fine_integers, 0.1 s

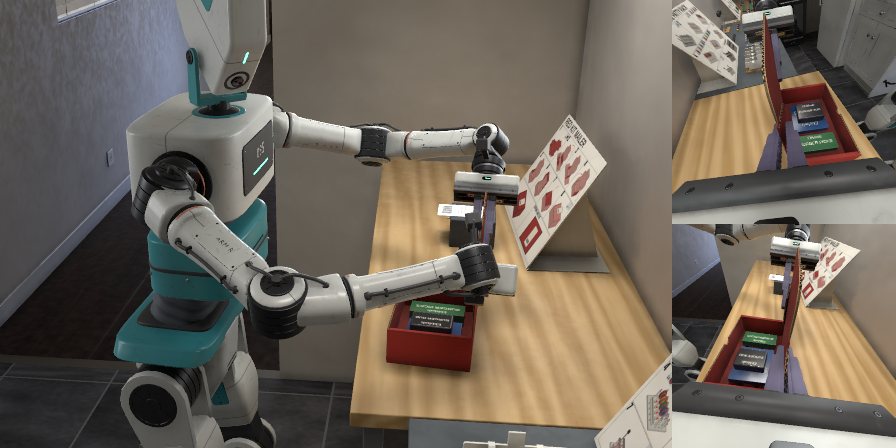R 573 -89 155, 1 84 -54, 100 -2 -1, 3. L 574 70 159, -2 -76 -65, -100 3 0, 8. Base. Camera 572 -1452 830, -17 91 -38, 98 19 1
57311,-8892,15511,-16401,-15987,-8849,251,57352,6987,15854,16769,-17270,7810,847,0,0,0

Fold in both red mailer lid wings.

57404,-8937,15509,-16443,-15944,-8844,35,57293,6960,15846,16743,-17287,7820,0,-1,3,0
